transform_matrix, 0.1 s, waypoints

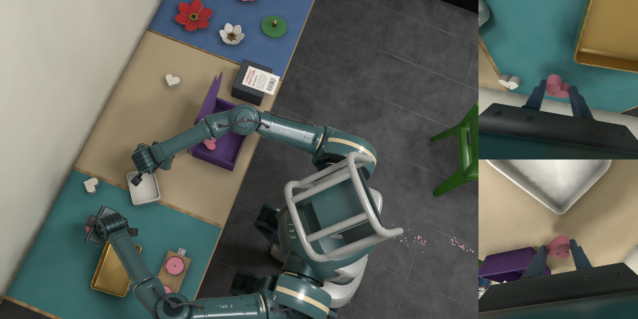R 573 -78 65, 0 -44 -90, 100 2 0, 44. L 665 215 56, 45 -1 -89, -1 100 -1, 45. Base. Camera 247 404 1618, 5 -34 -94, -93 -37 8
right matrix: -0.020 1.000 0.005 0.573 0.897 0.020 -0.442 -0.078 -0.442 -0.004 -0.897 0.065; gripper: 0.044
left matrix: -0.894 -0.007 0.448 0.665 -0.012 1.000 -0.008 0.215 -0.448 -0.012 -0.894 0.056; gripper: 0.045
base: 0.000 0.000 0.000

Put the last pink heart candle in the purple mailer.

right matrix: -0.022 1.000 0.007 0.522 0.897 0.023 -0.441 -0.049 -0.442 -0.003 -0.897 0.083; gripper: 0.041
left matrix: -0.894 -0.007 0.447 0.663 -0.012 1.000 -0.009 0.214 -0.447 -0.013 -0.894 0.112; gripper: 0.043
base: 0.000 -0.001 0.000
